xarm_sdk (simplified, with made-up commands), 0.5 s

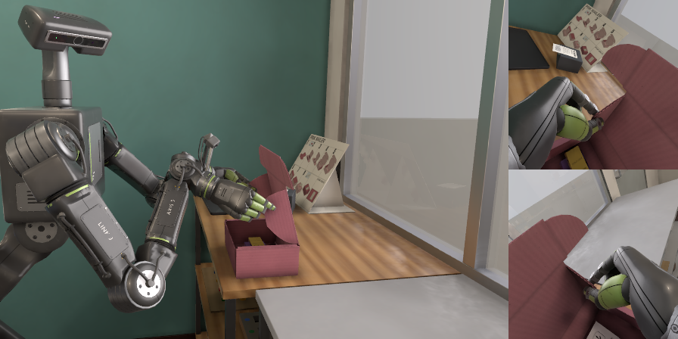R 512 -100 175, 85 26 -45, 30 -95 1, 0, tips 16 39 124, 17 54 125, 6 45 62, -10 43 56, -22 41 51. L 512 112 171, 85 -26 -46, -29 -96 -1, 0, tips 17 -38 124, 18 -52 126, 6 -45 63, -10 -43 56, -22 -42 51. Base. Camera 283 -1086 444, 19 97 -17, 98 -19 2
right.set_servo_cartesian([511.6, -100.1, 174.8, 179.3, -63.1, 18.1])
right.set_gripper_position(0)
right.move_thumb(16.2, 39.2, 123.8)
right.move_index(16.6, 53.8, 125.4)
right.move_middle(6.3, 44.9, 62.3)
right.move_ring(-10.5, 42.9, 55.8)
right.move_little(-21.8, 41.4, 50.8)
left.set_servo_cartesian([512.1, 112.2, 170.6, -179.2, -62.9, -17.8])
left.set_gripper_position(0)
left.move_thumb(17.4, -37.6, 123.9)
left.move_index(17.9, -51.8, 125.7)
left.move_middle(6.2, -45.2, 62.8)
left.move_ring(-10.0, -43.1, 55.7)
left.move_little(-21.8, -41.5, 51.2)
base.move(0.0, 0.0, 0.0)

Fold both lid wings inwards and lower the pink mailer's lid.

right.set_servo_cartesian([476.6, -99.8, 119.1, 179.2, -55.6, 12.6])
right.set_gripper_position(1)
right.move_thumb(16.8, 50.5, 119.6)
right.move_index(17.8, 41.9, 121.1)
right.move_middle(6.3, 44.9, 62.1)
right.move_ring(-10.2, 42.8, 55.7)
right.move_little(-21.3, 41.3, 50.9)
left.set_servo_cartesian([476.6, 111.7, 113.8, -178.7, -55.5, -25.2])
left.move_thumb(16.6, -48.7, 119.9)
left.move_index(18.9, -38.9, 120.7)
left.move_middle(6.2, -44.5, 62.6)
left.move_ring(-10.1, -43.4, 55.4)
left.move_little(-21.2, -40.7, 51.3)
